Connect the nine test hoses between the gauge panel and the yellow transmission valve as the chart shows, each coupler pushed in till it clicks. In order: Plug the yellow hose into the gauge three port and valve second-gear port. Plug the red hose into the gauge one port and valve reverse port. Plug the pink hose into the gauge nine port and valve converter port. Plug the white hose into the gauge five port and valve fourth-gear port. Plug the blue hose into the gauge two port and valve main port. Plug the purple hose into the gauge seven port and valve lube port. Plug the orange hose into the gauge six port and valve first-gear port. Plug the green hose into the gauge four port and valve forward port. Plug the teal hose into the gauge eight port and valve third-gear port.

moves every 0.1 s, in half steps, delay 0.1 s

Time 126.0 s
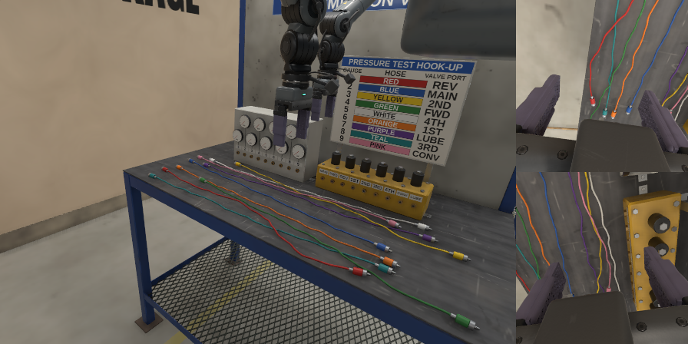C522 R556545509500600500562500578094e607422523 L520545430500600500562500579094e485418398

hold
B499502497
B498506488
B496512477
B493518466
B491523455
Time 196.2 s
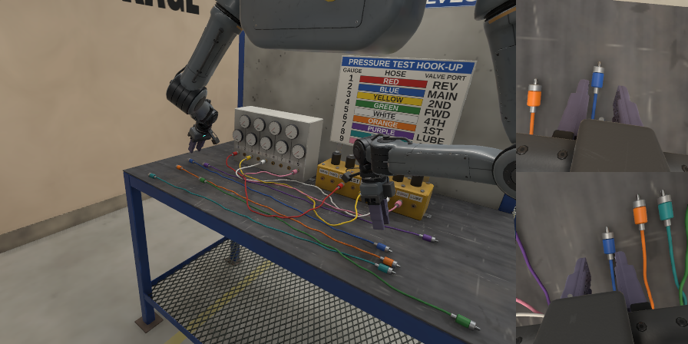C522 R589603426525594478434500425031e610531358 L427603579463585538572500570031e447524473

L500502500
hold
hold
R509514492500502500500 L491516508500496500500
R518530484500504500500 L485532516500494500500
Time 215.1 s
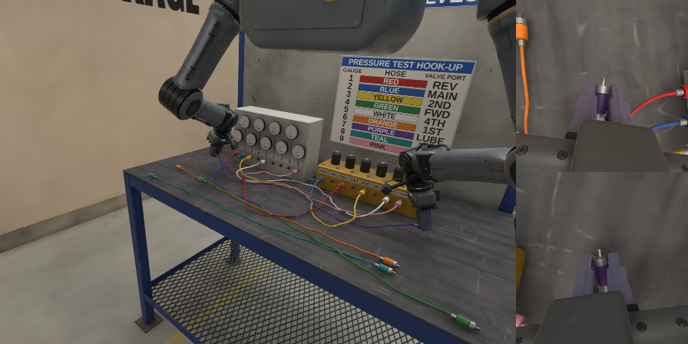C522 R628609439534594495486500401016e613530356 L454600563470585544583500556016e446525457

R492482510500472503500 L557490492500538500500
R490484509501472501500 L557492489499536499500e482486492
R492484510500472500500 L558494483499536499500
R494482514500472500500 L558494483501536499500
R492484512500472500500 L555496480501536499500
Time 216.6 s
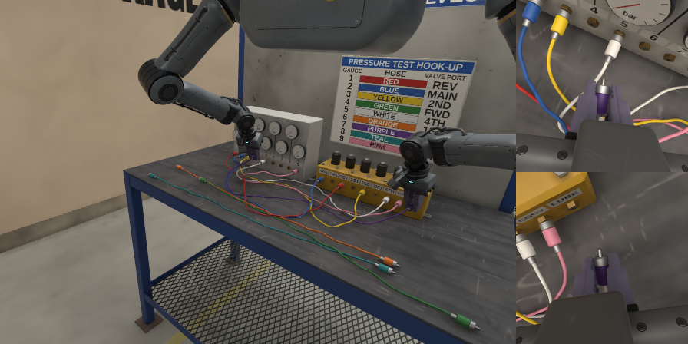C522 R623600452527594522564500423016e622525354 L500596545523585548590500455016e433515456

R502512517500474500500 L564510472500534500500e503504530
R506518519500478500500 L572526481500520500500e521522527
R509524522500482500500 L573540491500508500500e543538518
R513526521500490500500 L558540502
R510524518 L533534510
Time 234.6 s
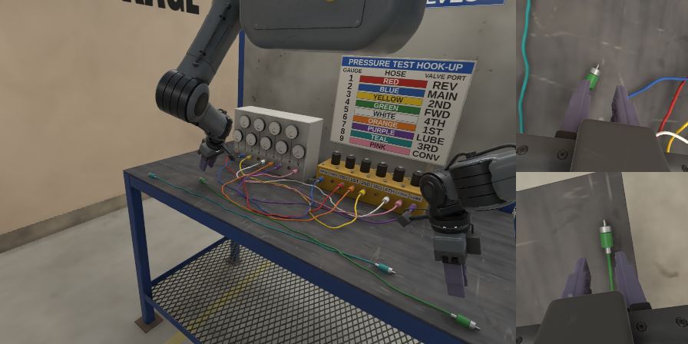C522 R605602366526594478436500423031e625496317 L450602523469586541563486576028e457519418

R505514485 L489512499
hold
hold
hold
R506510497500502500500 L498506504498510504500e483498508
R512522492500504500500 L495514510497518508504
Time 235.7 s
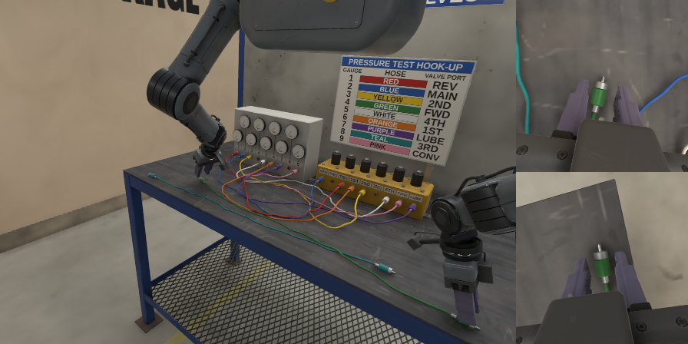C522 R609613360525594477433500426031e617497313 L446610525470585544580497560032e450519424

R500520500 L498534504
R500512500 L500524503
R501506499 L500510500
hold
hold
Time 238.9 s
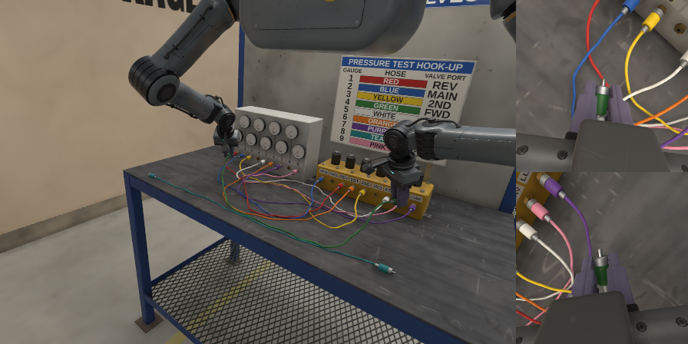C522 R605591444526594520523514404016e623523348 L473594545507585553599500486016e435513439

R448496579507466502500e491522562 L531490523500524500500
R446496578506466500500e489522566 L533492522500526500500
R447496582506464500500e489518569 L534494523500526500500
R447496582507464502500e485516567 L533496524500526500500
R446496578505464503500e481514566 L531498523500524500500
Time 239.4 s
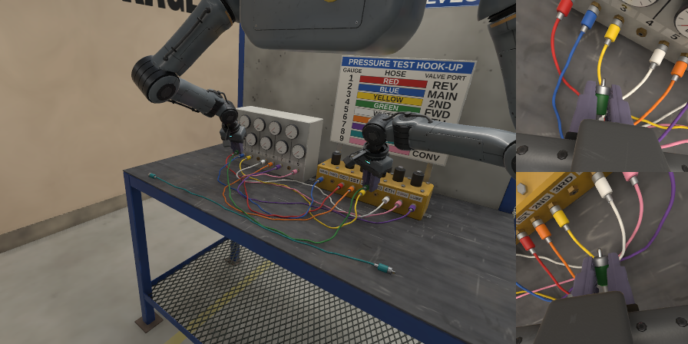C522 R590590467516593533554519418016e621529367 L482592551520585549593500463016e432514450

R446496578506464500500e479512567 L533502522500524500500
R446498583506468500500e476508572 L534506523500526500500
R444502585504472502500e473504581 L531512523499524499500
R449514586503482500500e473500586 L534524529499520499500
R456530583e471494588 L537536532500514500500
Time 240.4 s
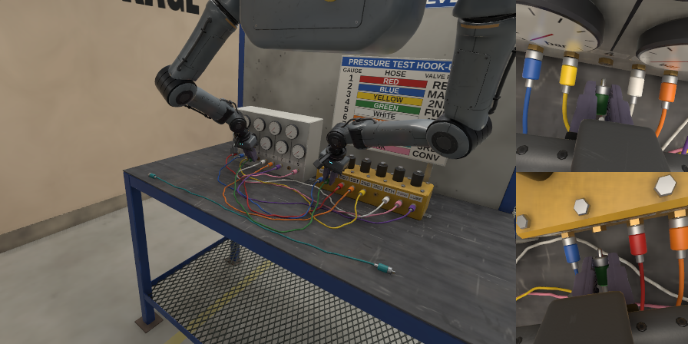C522 R570605506504591540577523440016e608529407 L498605563533585542579500438016e439519472

L500504500
hold
hold
R504502507 L505500509
R508502515 L511500515
R510500518 L513498518
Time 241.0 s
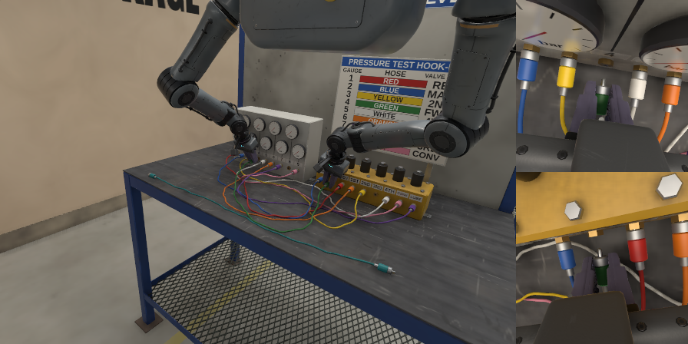C522 R570607507504591541577523440016e607529409 L498607564533585542579500438016e441520473

R512500513 L511500515
R512500513 L512500513
R513498515 L512498516
R516498521 L517498522
R520500525 L521498527
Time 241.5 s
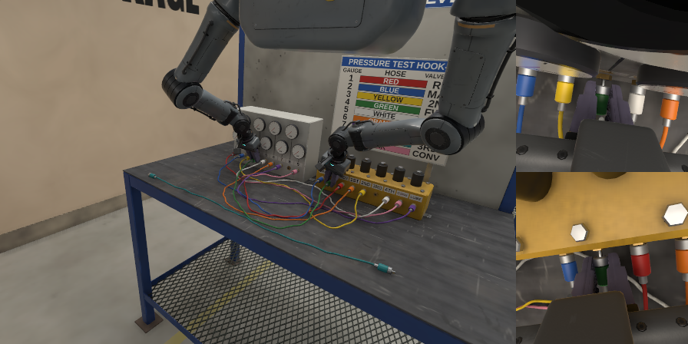C522 R572607510504592540577523440016e606528411 L500607567532585541579500438016e443521477

R523500528 L523498528
R521500527 L523496528
L519496524
L517496522
R509498513e505496506 L512496513
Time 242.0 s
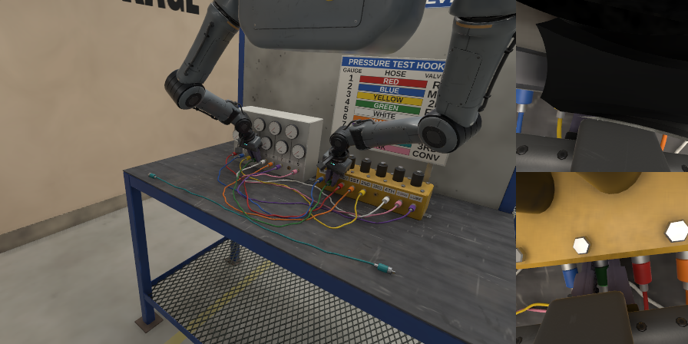C522 R574607511503592539577523440016e606527413 L502607569531586540579500438016e445522479

R504498504 L504496504
R499498499 L499496499
R495498494 L497496494
R496498493 L497496494
L497496494
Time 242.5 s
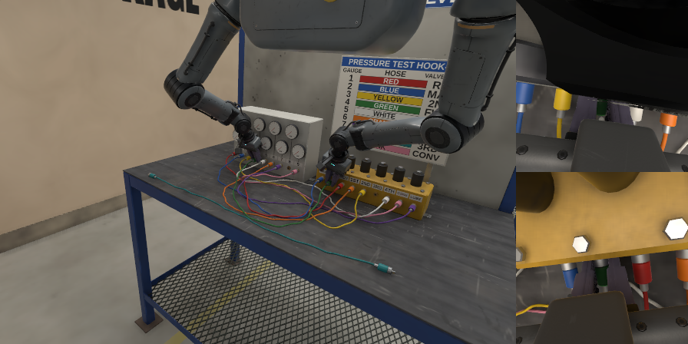C522 R574607511504591541576523440016e607527412 L502607569532585542579500438016e444522477

hold
hold
R496498493499500499512 L496496493500500500512
hold
hold
hold
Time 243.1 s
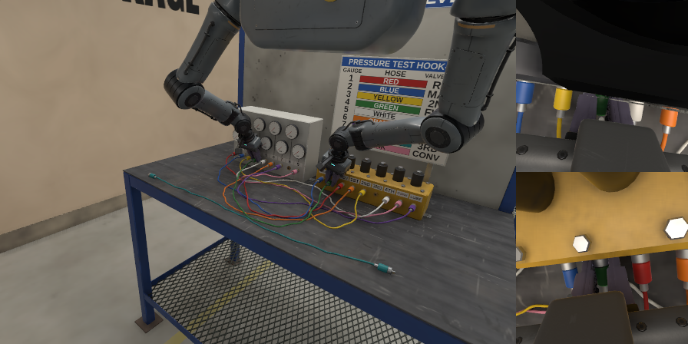C522 R574607511504591541577523440016e607527412 L502607569532585542579500438016e444522477

hold
hold
R493498493499500501500
L499502499
hold
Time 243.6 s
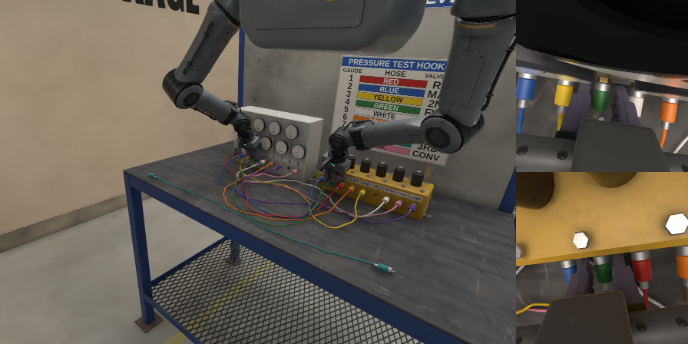C522 R573607510504592540577523440028e606527412 L501606568532585542579500438028e443521476

hold
R497490494 L496488496
R494470481 L485470486
R492458461 L466458477
R492456440500502500500 L442456469500498500500
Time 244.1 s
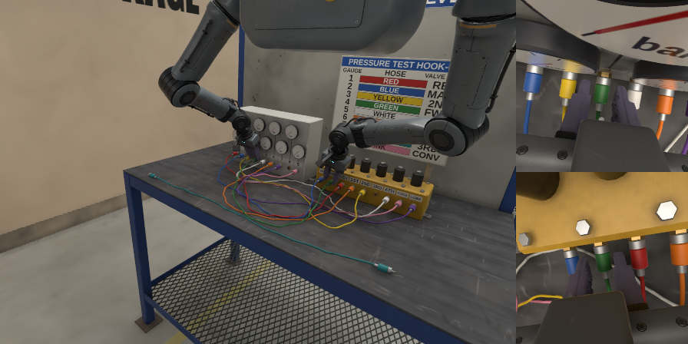C522 R572603507504592540577523440028e607528409 L499602566532585542579500438028e441520475

R494466425499510499500 L427464466500490500500
R500480419496522498500 L424478469500478500500
R506490422494530500500 L429490475500468500500
R508498428494534500500 L432500478500466500500
R508502434494534500500 L434502481500466500500e496494450
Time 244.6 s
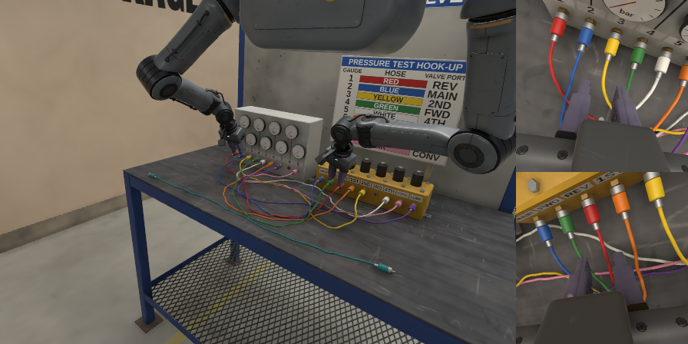C522 R572596487511593536565521427028e612532392 L479595558524585547589500454028e431513461

R508504434494534500500 L434502481500464500500e498494453
R508504434493534498503 L434504481501464499503
R508504434493534498500 L435506478500464500500
R508504434495534497500 L436504480500464500500
R508504434496534498500 L436502480500464500500
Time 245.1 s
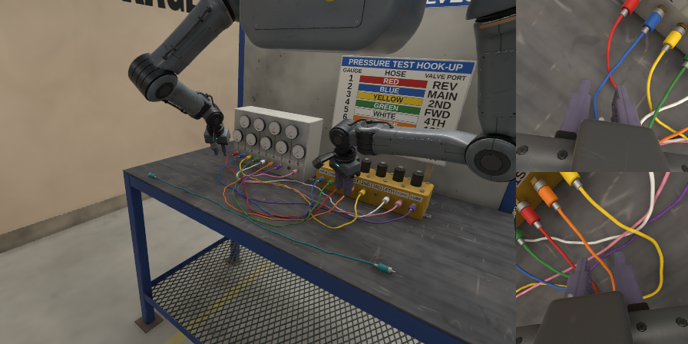C522 R574597469522594525537516409028e615532383 L461596552507585552599500487028e431512447

R509504435494534500500 L436504480500464500500
R508504434493534498500 L435504478501466501500
R505504434493534498500 L435504478501466501500
R505504434494534500500 L435504478499464501500
R505504434494534500500 L435502478500464500500
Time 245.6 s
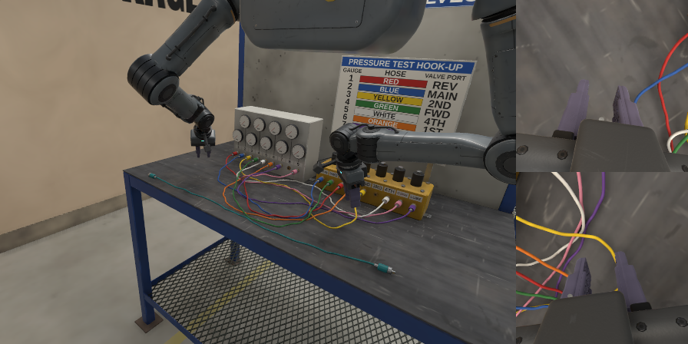C522 R576598450529595512505511401031e618530377 L443597546489585552598500520031e435513438

R508504434494532500500 L436502477500464500500e508502482
R506504432493532498500e500498465 L435504475499464501500
R504504432493534498500 L436504477500466500500
R505502434494534500500 L436504477501466501500
R505502434494534500500 L436504477500464500500
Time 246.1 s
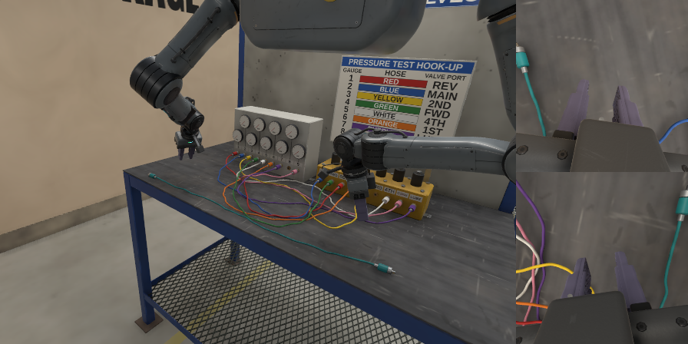C522 R577599431531595497474505404031e619529368 L424598540473585545585500552031e438514433

R505504434493534498500 L435504475500464500500
R503506435493534498500 L436502477500464500500
R505508428494532500500 L433506474500466500500
R507512421496528498500 L426512472499472501500
R507518427496518498500 L429520475499480501500
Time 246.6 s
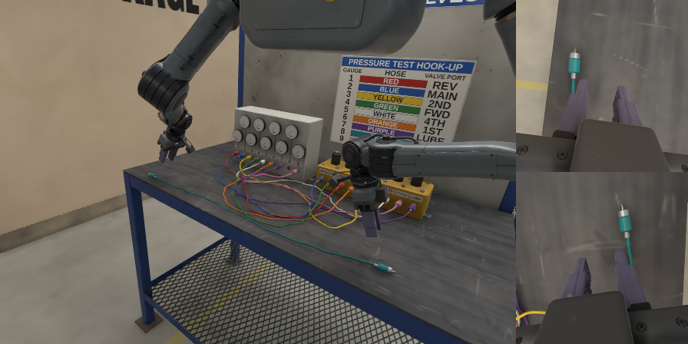C522 R579600412528594482445501417031e619527356 L406599533460585534564499577031e442517432

R507526448 L447526486e491498514
R507524472500502500500 L471522494501498501500e488496511
R503512489 L489512497
hold
hold
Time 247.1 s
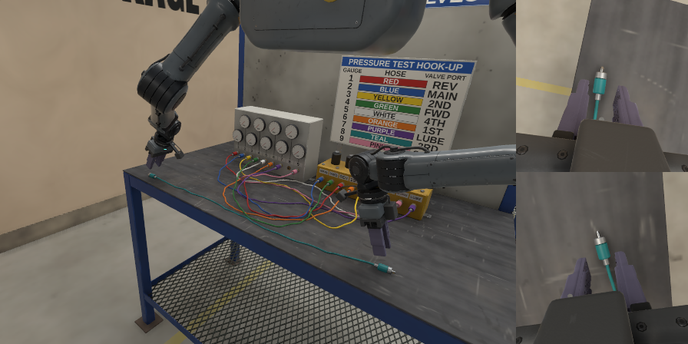C522 R580605402527594479440500420031e621524349 L396604529457585531558500581031e441517435

R499500501
hold
R501502499500498500500 L499502501
R509514495500494500500 L490514507500498500500
R518528490500488500500 L482528513
R518538487500488500500 L481538515500498500500
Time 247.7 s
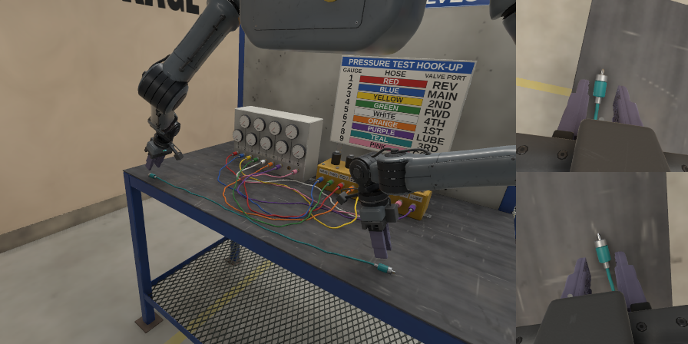C522 R582607401528594480442500418031e621524349 L394607530457585531558500581031e441518436

R515542489500490500500 L485544511500498500500
R507538493500494500500 L491538505500498500500
R503530497 L497528503
R500518500 L500518500
R500508500 L500508500
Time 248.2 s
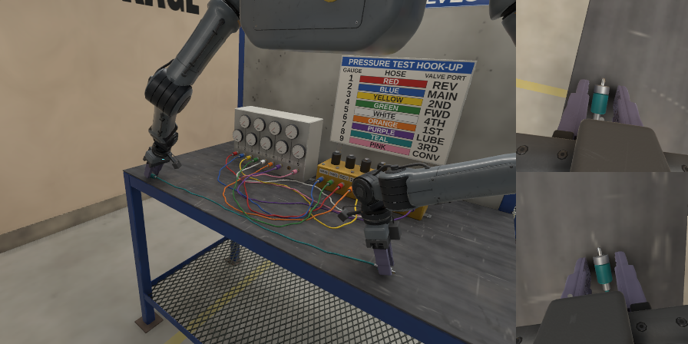C522 R584617399529594482448500415031e620524348 L392616533456585530557500582031e442521444

hold
hold
R500500500500500500469 L500500500500500500469
hold
hold
hold
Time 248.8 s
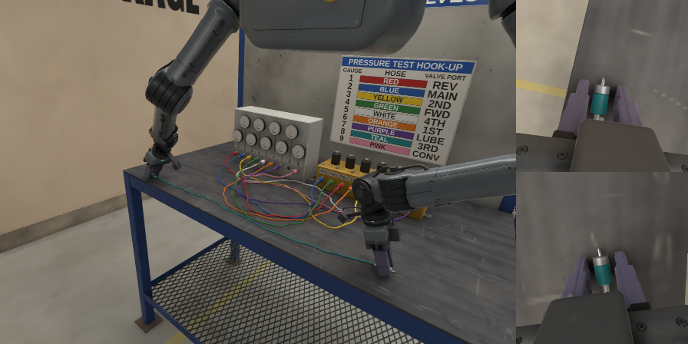C522 R584618399529594482448500415031e619524348 L392617533456585530557500582027e442521445

hold
hold
hold
hold
hold
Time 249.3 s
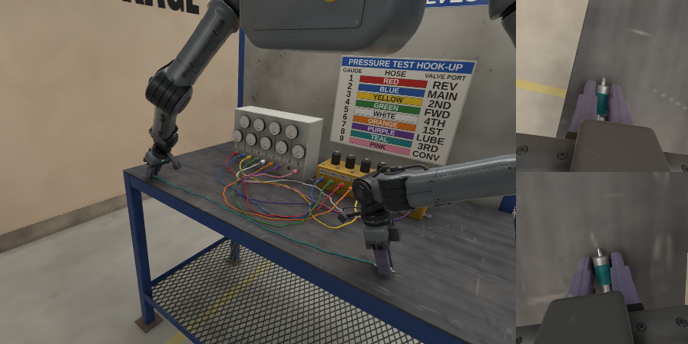C522 R584618399529594482448500415017e619524348 L392617533456585530557500582016e442521445

hold
R501496501 L501496499
R500480503 L508476500
R500462508 L517452504
R504446523500494500500 L538438512500502500500
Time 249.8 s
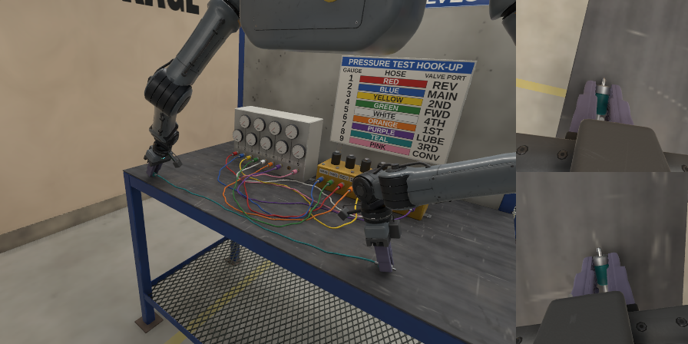C522 R584615400529594482448500415016e620524348 L393613533456585530557500582016e442520443

R511440536500488500500 L560436522500506500500e500492473
R518450541500482500500 L575448530500516500500e497490481
R519466542500476500500 L579462534500526500500e495492488
R519474542500472500500 L579474534500532500500e493492495
R520478544500470500500 L579482534500536500500e490494501
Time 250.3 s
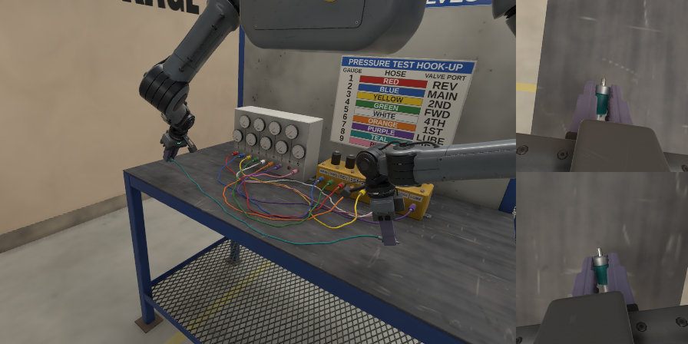C522 R588602410532594487463500407016e626522351 L411599539461585536568500573016e441518437

R520482544500470500500 L579484534499536499500e490494507
R520484546500472500500 L579484534499536499500e490496509
R520486546500472500500 L579484534500536500500e489496512
R522488545500472500500 L581486530501534499500e491496514
R522488545500470500500 L582486526501534499500
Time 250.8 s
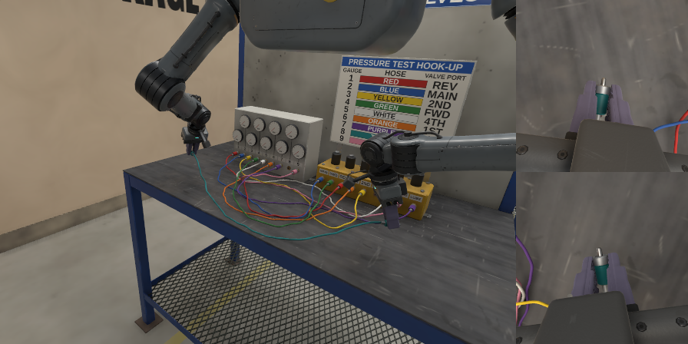C522 R594597422534594496490500400016e628522354 L433594549475585547589500546016e438517439

R520488546500470500500 L582488520500536500500
R519488548501472499500 L586488515500536500500
R517488549501472501500 L586488509499534499500
R516488550501470501500 L585490502499534499500
R513490547500472500500 L585492496500536500500
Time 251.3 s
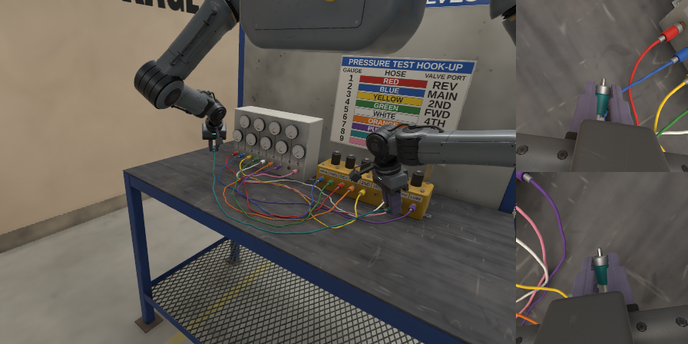C522 R599594435533594506518500402016e627523356 L457591553493585552599500514016e436516442

R513490550501472499500 L586496488500536500500e488492511
R510490550500470500500 L586496482500534500500e488492511
R507492550500470500500 L583496479500534500500
R504492550500472500500 L583496476500536497500
R503492551500472500500 L585496475500536497500
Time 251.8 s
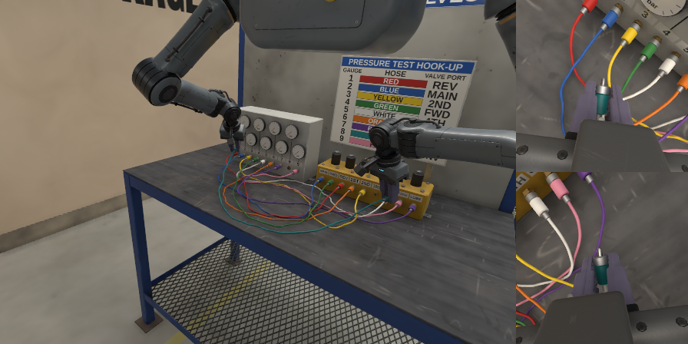C522 R602591449531594515545500411016e623526359 L481590548510585552598500480016e434515445

R500494551500472500500 L582496475500534500500
R499494552500470500500 L583496476500534500500
R497496554500470500500 L585498475500536500500
R494502551501472501500 L586498473500534500500
R496508552503472500500 L589502474500530500500
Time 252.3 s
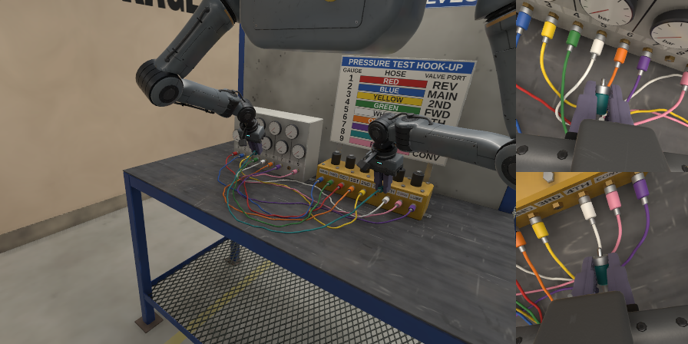C522 R601590464525594523568500427016e616530365 L504589541527585546586500448016e434516450

R500526557501478499500 L592518477499520499500
R504542558500484500500 L590532481499508499500
R506552548e504500553 L576550491500502500500
R508556533 L558566499
R507550520 L537562505
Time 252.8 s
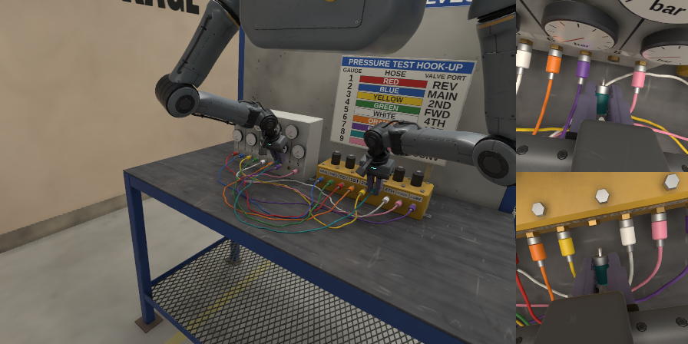C522 R602600478521594527578500438016e615532377 L527598537533585542579500438016e444524456

R504536510 L515548505
R501520504 L503526503
L501506501
hold
hold
R505500506 L504500507
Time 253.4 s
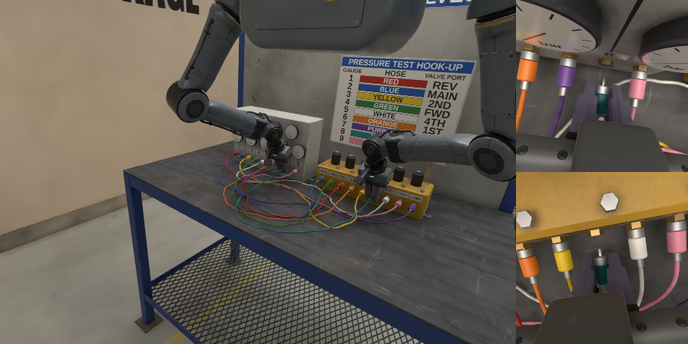C522 R603607480521594527578500438016e616531382 L531606538533585542579500438016e450528458

R509500513 L509502516
R512498516 L513500518
R511498515 L513498515
R512500513 L511500512
R515498516500500500500 L512498516
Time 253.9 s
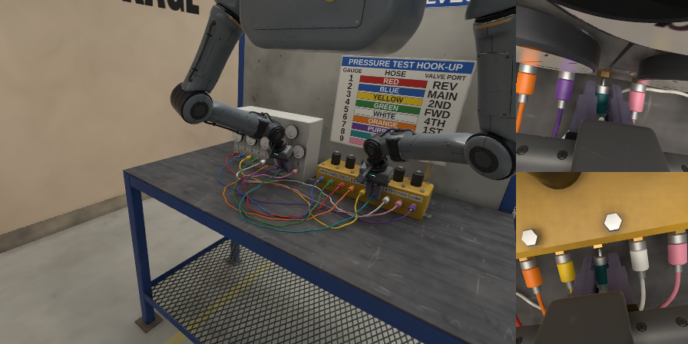C522 R605607483521594527579500438016e615531384 L533607541533585542579500438016e453529461

R519498521 L517498522
R520500525 L523498528
R521500527 L524498530
R523498528 L524498530
hold
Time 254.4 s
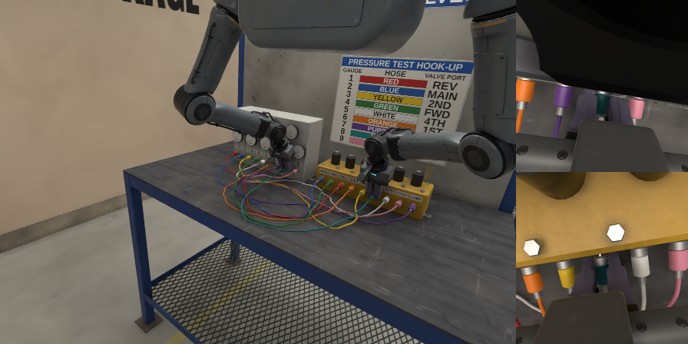C522 R606607485520594526579500438016e614532387 L535607543532586541579500438017e455530463

R516498521 L517496522
R512498513 L511496515
R505498506 L504496504
R500498500 L499496499
R497498494 L496496496
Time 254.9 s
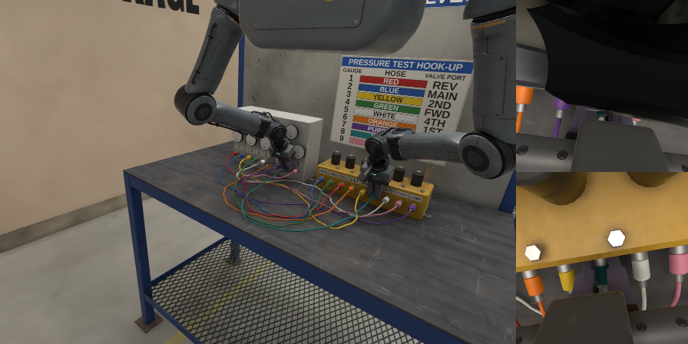C522 R607607485520594526579500438016e614532386 L535607543532585541579500438016e455530463

R497498494 L496496493
hold
hold
R497498494500500500512 L495496494500500500512
hold
hold
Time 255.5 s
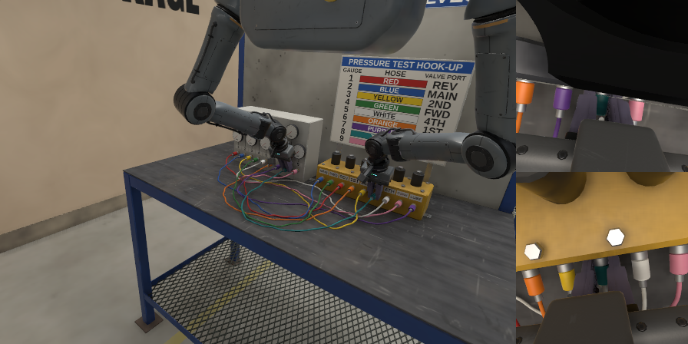C522 R607607485521594527579501438016e615532385 L534607543533585542579500438016e454530462

hold
hold
hold
R499490499 L497488497
R493476490 L486466491e475488493
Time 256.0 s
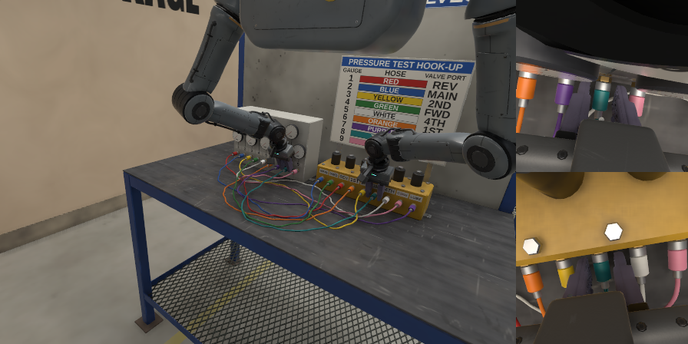C522 R606607484521594527579500438028e615531385 L534606542533585542579500438028e453529461

R488462481 L468446488
R486450475 L448432487
R486444467501500499500 L434430489
R485440460504500496500 L421434496499500501500
R487438455507500493506 L413440502497500503506
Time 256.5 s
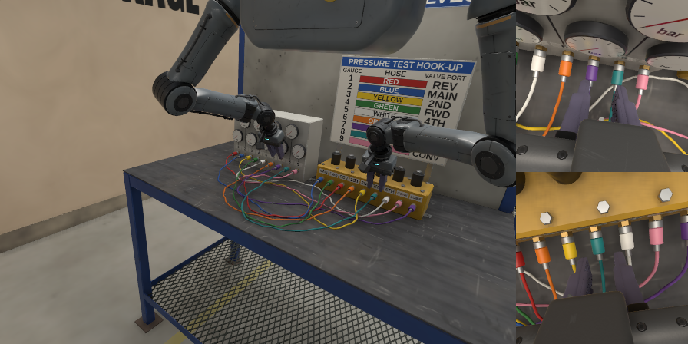C522 R603594477521594528579501438028e614532377 L521589539533585542579500438028e442522456

R487440453507500493500 L411444505
R488442451507500493508 L409448506496500501508
R489442448507500493500 L406448506
R489444448506500495500 L408448508497500503500
R490448450506500495500 L409450506
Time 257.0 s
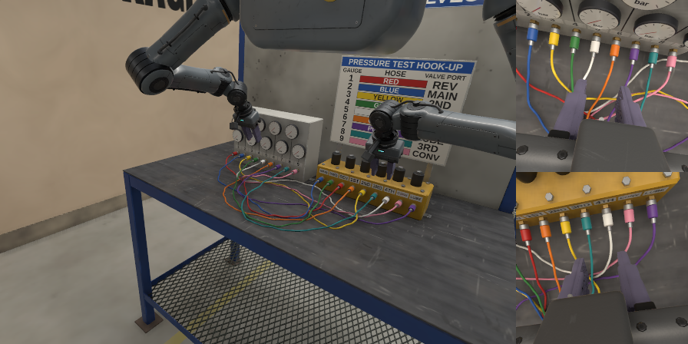C522 R599577463527590535579500439036e626525365 L495574540531586540579500438036e427509453

R490458458506500495500 L417454507499500501500e483472481
R495468467e531474496 L437464505499500501500e498494480
R497480479e506492489 L460478504499500501500e505504488
R496492490500500500500e499500496 L480490502e504504496
hold
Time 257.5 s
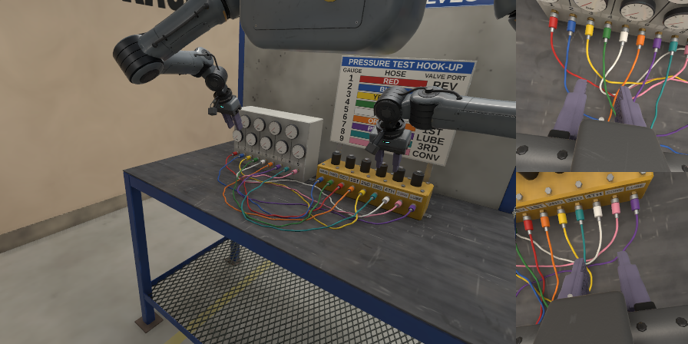C522 R597568454529588538579500439036e637517362 L478564541530587538579500438036e422502449

hold
hold
hold
hold
hold
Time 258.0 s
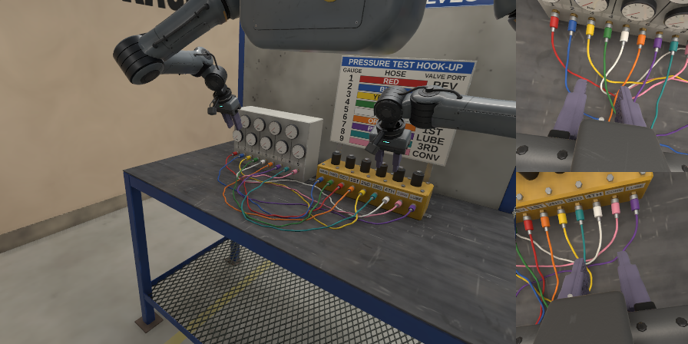C522 R597568454530587538579500438036e637517362 L478564541530587538579500438036e423502449

hold
hold
hold
hold
hold
